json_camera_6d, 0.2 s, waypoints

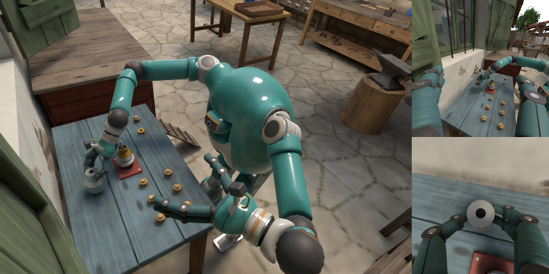R -426 136 927, -47 86 19, -72 -50 49, 38, tips 0 -28 145, 12 28 147, -12 28 146. L -38 87 492, -78 -41 47, 62 -52 59, 126, tips 0 75 145, 12 -74 147, -12 -74 147. Base. Camera 852, 6 -73 -68
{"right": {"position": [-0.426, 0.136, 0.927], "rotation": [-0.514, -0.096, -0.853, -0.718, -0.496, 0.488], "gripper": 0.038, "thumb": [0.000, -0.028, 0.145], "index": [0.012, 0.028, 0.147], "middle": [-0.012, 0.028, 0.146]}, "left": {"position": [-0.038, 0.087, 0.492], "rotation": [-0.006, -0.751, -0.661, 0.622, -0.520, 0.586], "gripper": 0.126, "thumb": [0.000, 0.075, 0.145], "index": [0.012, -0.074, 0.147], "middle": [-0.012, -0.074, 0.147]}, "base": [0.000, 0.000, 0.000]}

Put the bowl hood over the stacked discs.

{"right": {"position": [-0.416, 0.095, 0.904], "rotation": [-0.513, -0.097, -0.853, -0.718, -0.497, 0.488], "gripper": 0.023, "thumb": [0.000, -0.020, 0.143], "index": [0.012, 0.020, 0.145], "middle": [-0.012, 0.022, 0.145]}, "left": {"position": [-0.037, 0.087, 0.492], "rotation": [-0.006, -0.751, -0.661, 0.622, -0.520, 0.586], "gripper": 0.126, "thumb": [0.000, 0.075, 0.145], "index": [0.012, -0.074, 0.147], "middle": [-0.012, -0.074, 0.147]}, "base": [0.000, 0.000, 0.000]}
